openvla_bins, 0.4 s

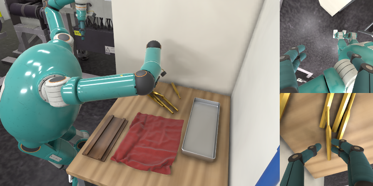R 66 -32 1152, -1 80 60, -63 46 -62, 24, tips 0 -22 145, 12 20 146, -12 19 146. L -349 -359 1271, -10 81 57, 25 58 -78, 106, tips 0 62 145, 12 -61 146, -12 -61 146. Base. Camera 1583, 1 -80 -60

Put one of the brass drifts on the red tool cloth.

128 132 132 128 128 128 49 128 128 128 128 128 128 128 128 128 128 128 128 128 128 128 216 128 128 128 128 128 128 128 128 128 128 128 128
